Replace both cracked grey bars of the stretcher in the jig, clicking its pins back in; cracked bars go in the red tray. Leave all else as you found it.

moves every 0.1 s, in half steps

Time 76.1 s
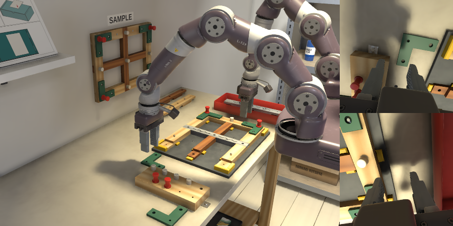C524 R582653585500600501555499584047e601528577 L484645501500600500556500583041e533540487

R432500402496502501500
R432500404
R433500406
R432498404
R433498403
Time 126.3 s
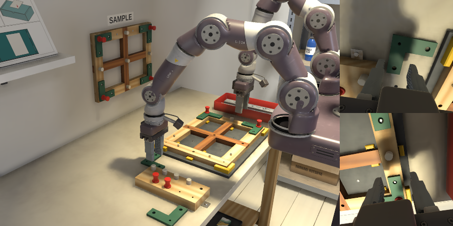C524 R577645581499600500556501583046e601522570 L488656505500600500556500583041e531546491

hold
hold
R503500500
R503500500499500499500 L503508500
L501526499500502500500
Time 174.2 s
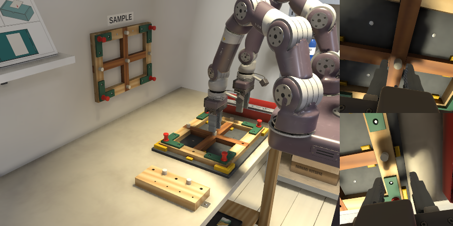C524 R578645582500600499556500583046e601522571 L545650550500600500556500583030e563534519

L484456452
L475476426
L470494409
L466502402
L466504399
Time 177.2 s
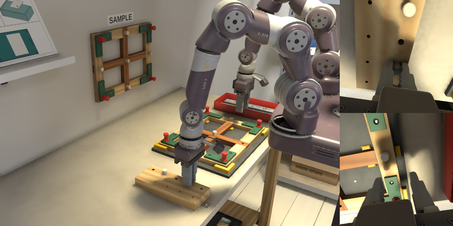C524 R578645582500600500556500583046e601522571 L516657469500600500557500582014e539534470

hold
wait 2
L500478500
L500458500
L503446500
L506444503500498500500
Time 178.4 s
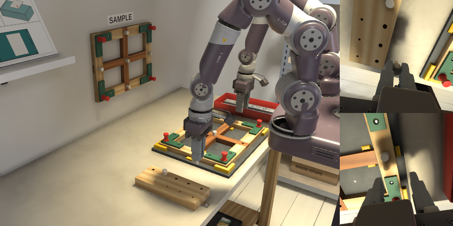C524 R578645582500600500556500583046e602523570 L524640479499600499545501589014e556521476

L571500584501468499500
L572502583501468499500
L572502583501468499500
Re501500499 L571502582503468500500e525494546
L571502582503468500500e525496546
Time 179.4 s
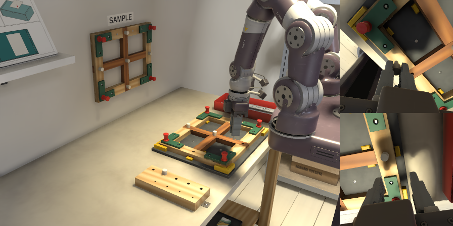C524 R578645582500600500556500583046e602523570 L560641523499600499489501599014e574519500

L564516574503470497500
L547534552501480499500
L527544527501490499500
L511532509
hold
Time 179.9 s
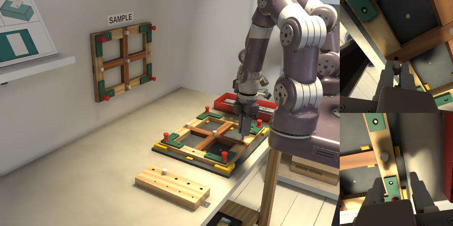C524 R578645582500600499556500583046e602523570 L570648534500600499474501596014e577525512

L501502499
hold
hold
L501504499
L503512500
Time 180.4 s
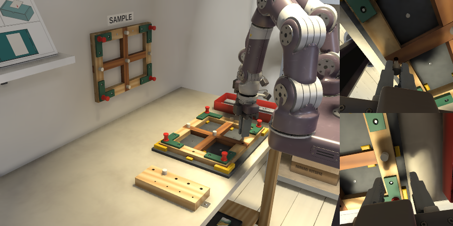C524 R578645582500600499556500583046e602523570 L570649535500600500474500596014e577526512

L503522500
L501528499
L501530499
L501528499
L501516499
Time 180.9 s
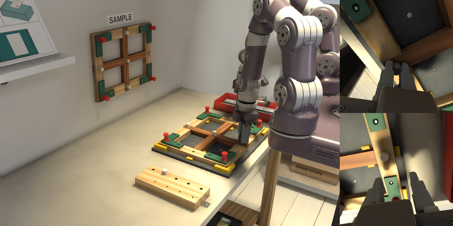C524 R578645582500600500556500583046e602523570 L570656535500600499474501596014e575532518

hold
hold
L501502496500498500516
hold
L501500499500500500500
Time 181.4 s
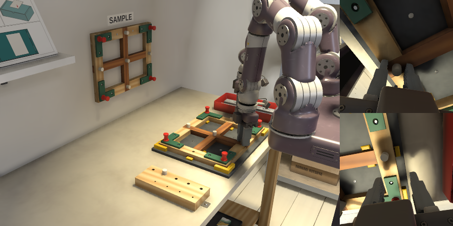C524 R578645582500600499556500583046e602523570 L570657534500600500473500596030e575532518

hold
L501486499
L500468497
L492452491500502500500
L478446483500508500500
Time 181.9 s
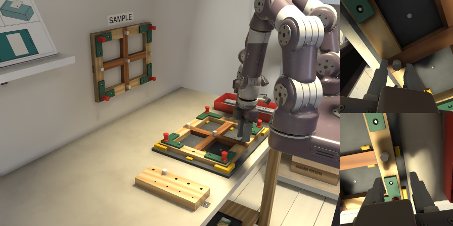C524 R578645582500600499556500583046e602523570 L570651534500600500474500596030e576528514

L457456467500516500500
L436478451500522500500
L419494440500528500500
L413502437500530500500
L412504435499530501500
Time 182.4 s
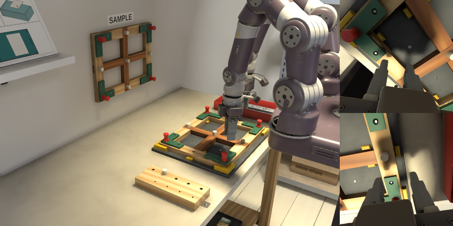C524 R578645582500600499556500583046e602523570 L552646522501600501494499600030e566523502

L415504435499530501500
L413504434499530501500
L412504435499530501500
L412504435497530503500
L412504435497530503500
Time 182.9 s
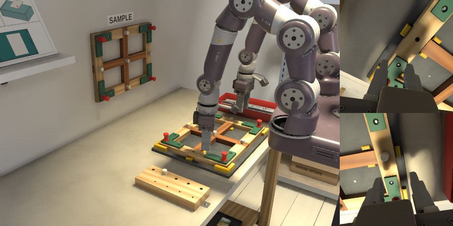C524 R578645582500600499556500583046e602523570 L530647506501600501521499598030e552525493

L413506434499530501500
L412506435500530503500
L412504435500530503500
L413504437499530501500
L419504440499528501500
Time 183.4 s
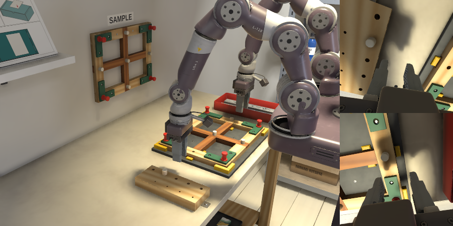C524 R578645582500600500556500583046e602523570 L506648490501600501546498589030e540530482

L434502450497524503500
L455500465497516503500
hold
L497500497
hold
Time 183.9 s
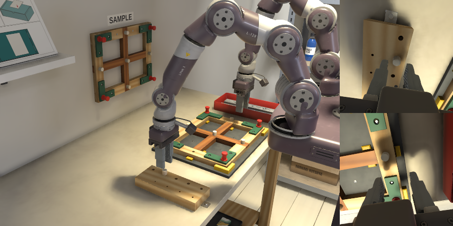C524 R578645582500600500556500583046e602523570 L497649482500600500556500583030e535534478

hold
L503514500
L503530500501500501500
L503538500
L503532500
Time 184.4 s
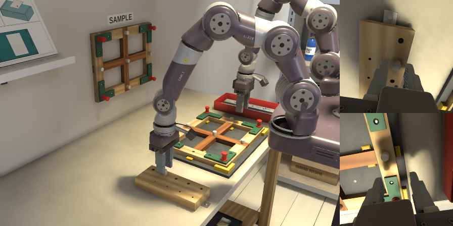C524 R578645582500600500556500583046e602523570 L497654482500600500556500583030e532537478

L503520500
hold
hold
L503496500500500500470
hold
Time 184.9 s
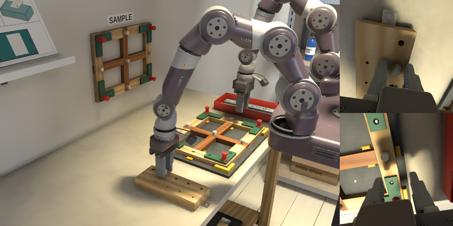C524 R578645582500600500556500583046e602523570 L497657482500600500556500583030e531539478

hold
hold
hold
hold
L501480499
L501460499
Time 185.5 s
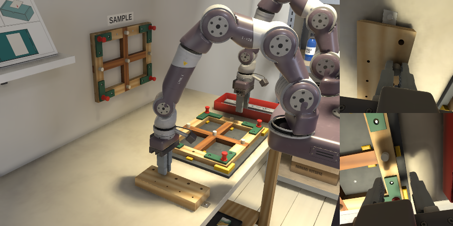C524 R578645582500600500556500583046e602523570 L497654482500600500556500583014e532538478

L504448501
L507448507
L518452524
L531460543
L546480561
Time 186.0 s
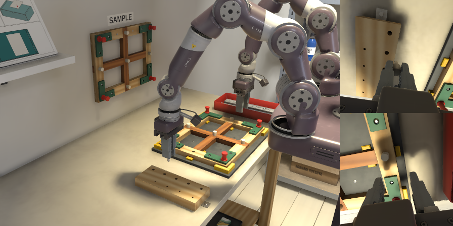C524 R578645582500600500556500583046e602523570 L501643488499600500556500583014e539529480

L556500574
L560512581
L560516581
L561516583
L558514580
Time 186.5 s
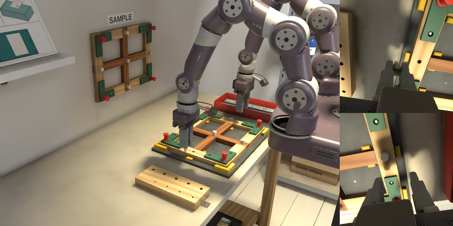C524 R578645582500600500556500583046e602523570 L516646510500600500556500583014e546528493

L551512567
L539508549
L522504529
L510502510
L501500501500500500500
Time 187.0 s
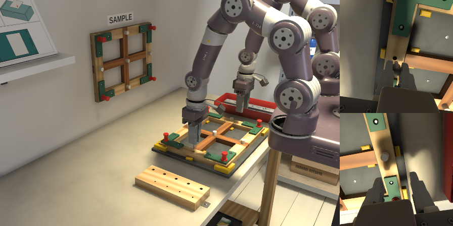C524 R578645582500600500556500583046e602523570 L523648518500600500556500583014e549529500

hold
hold
L501504496
L501512496
L501522496
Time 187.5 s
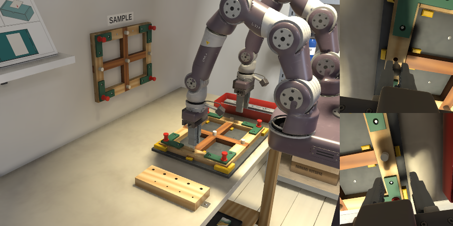C524 R578645582500600500556500583046e602523570 L522650518500600500556500583014e548530500

L500528497
L501530499
L501528499
L503516500
hold
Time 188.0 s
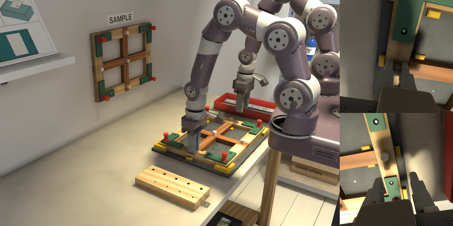C524 R578645582500600500556500583046e602523570 L522656518500600500556500583014e545535502

hold
hold
L501498499500500500516
hold
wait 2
R501496499 L501496499
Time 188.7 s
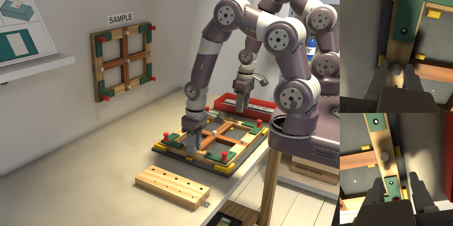C524 R578645582500600500556500583046e602523570 L522656518500600500556500583030e545535502

R501480499 L501476499
R501460499 L501452499
R503444500 L501432499
R504436499 L503424500
R503442500 L501420501
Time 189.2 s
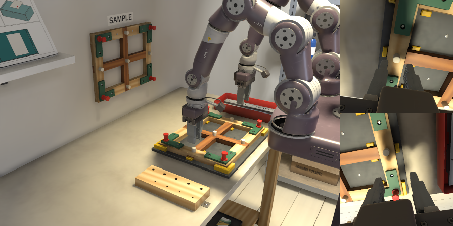C524 R578634582500600500556500583046e610516567 L523644518500600500556500583030e551526498

R501456499 L500422500
R500476500 L500432500
L500444500
L501468499
hold
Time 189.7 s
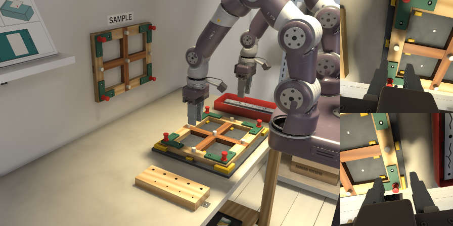C524 R578628582500600499556500583046e614514565 L523628518500600500556500583030e560518492

hold
hold
hold
hold
hold
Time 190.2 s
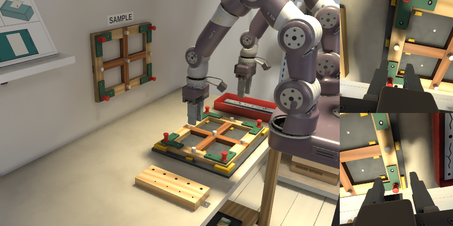C524 R578628582500600499556500583046e613514565 L522628518500600500556500583030e559518492

hold
hold
hold
hold
hold
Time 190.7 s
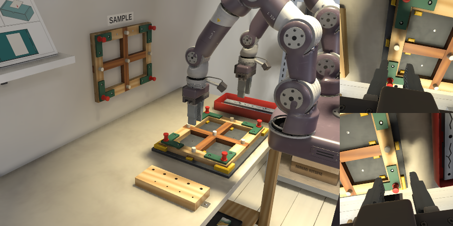C524 R578628582500600499556500583046e613514565 L522628518500600500556500583030e559518492

done
